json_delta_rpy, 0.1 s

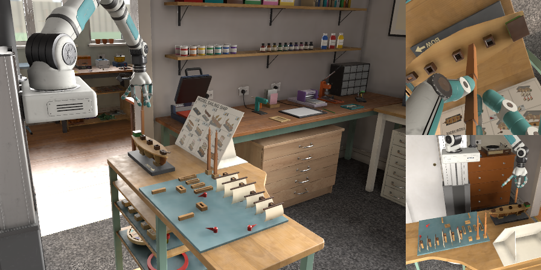R 470 454 297, 3 -1 -100, 96 27 2, 11, tips 0 -11 147, 112 -36 130, 11 15 146, -6 9 148, -112 -36 130. Base. Camera -27 -1207 703, 42 85 -31, 90 -44 2

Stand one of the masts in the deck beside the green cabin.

{"arm": {"position": {"x": -1.0, "y": 3.7, "z": -2.0}, "grip": 0.00}}
